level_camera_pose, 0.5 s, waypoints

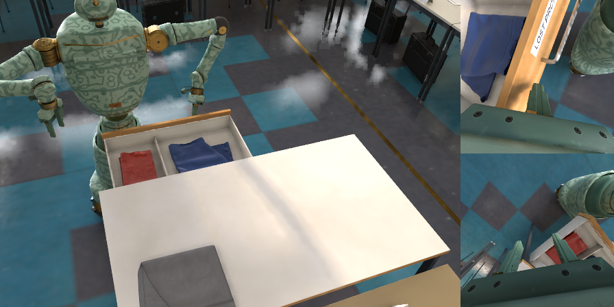R -671 1157 1294, 0 100 -2, 20 2 98, 60. L -138 1411 1707, -11 84 -52, -43 44 79, 0. Base. Camera 2150, 3 70 71, 100 -4 0
R332789574500600498520502598060 L466853677489584448457544579000 B500500500

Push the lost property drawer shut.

L466853675489584448457544579000
